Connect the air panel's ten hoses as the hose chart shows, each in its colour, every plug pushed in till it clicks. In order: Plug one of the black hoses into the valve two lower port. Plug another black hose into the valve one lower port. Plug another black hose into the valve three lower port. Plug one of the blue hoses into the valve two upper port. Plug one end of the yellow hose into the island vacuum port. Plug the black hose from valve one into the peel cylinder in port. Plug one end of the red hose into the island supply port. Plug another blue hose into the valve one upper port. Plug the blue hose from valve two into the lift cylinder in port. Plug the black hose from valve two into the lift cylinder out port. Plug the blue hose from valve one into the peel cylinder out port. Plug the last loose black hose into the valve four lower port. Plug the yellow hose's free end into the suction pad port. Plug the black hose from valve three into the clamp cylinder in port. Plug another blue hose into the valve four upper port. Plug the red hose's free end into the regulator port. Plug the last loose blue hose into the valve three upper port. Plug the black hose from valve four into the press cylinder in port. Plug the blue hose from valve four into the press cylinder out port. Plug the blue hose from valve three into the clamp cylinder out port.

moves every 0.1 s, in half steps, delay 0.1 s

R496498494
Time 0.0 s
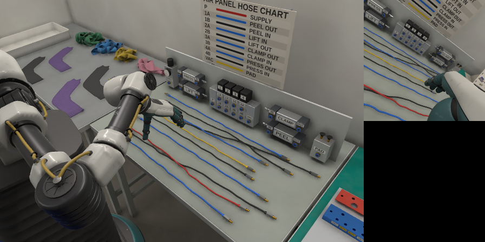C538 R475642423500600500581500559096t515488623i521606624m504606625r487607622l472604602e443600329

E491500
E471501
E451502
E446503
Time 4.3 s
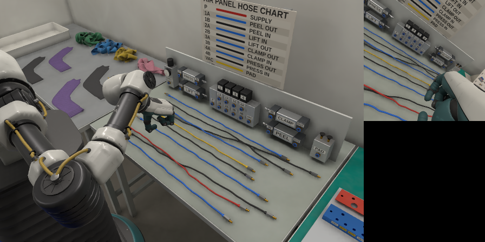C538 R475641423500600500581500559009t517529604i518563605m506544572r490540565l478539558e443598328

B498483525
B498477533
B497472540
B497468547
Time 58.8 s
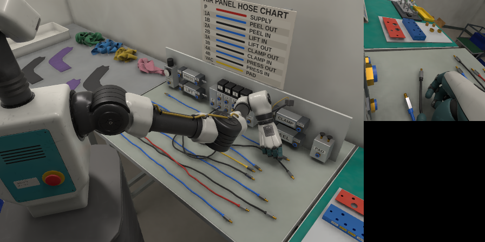C538 R581703447526597500499500400017t517525606i517570608m507544575r490540566l479539559e520637410

hold
hold
R495494497500500498500
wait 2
R497496497
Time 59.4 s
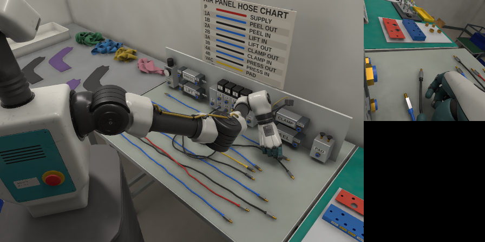C538 R581703447526597500499500400017t517525606i517570608m507544575r490540566l479539559e520637410

hold
hold
hold
R497496497
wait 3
R508500508502502500500
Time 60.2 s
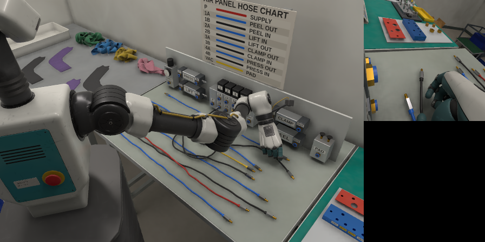C538 R581704447526597499499500400017t517525606i517570608m507544575r490540566l479539559e520637410

R519506518
R513516517500500502500
R500526508
R496528499500500498500
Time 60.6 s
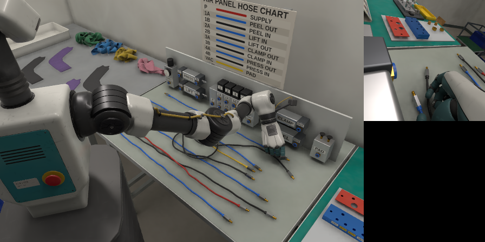C538 R584706450525597500498501400017t517525606i517570608m507544575r490540566l479539559e513641422

R493522496500500498500e462478578
R490510494e471472565
R489502497500498500500e484482535
hold
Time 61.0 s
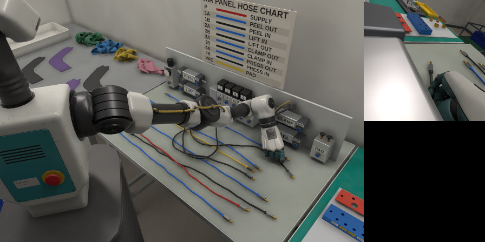C538 R584711450525597500498500400017t518525606i517570608m507544575r490540566l479539559e506637436

R491502496t499500500
Rt499505500i500495500
hold
hold
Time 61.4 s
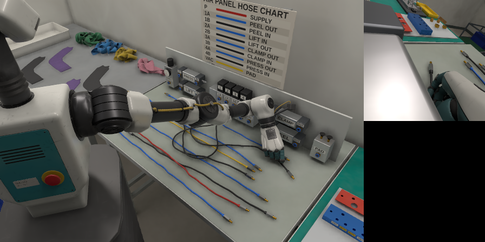C538 R584711450525597500499500400017t518525606i517569607m507544575r490540566l479539559e506637437

Ri499500500
Ri500501500
Rt500498500i500499500
Rt501506497i502490496m500500498r500500498l500500499
Rt501515493i503481491m500500497r500500497l500500497
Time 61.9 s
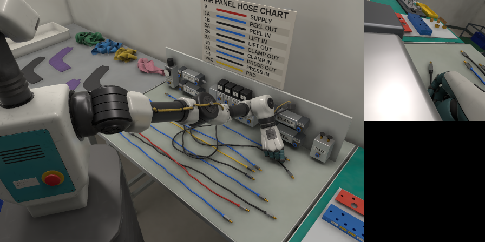C538 R584711450525597500499500400012t517529606i517569607m507544575r490540566l479539559e506637437

Rt503522489i505476486
Rt502517492i504480490m500500497r500500497l501501497
Rt502515493i503485493m500500497r500500497l501501498
Ri503486495m500500497l501501498
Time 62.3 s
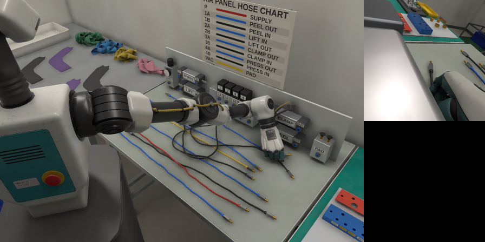C538 R584711450525597500499500400000t518539602i519556602m507544571r490540562l479540556e506637437

R495490495501502498500t502515491i503485493m500500497r500500497l500500498e509516479
R495484495t503516490i504483491m500500497l500500498e523530443
R492476492t503517489m500500497r500501497l500500498e540532412
R486470485t503519487i504482489m500500497l500501498
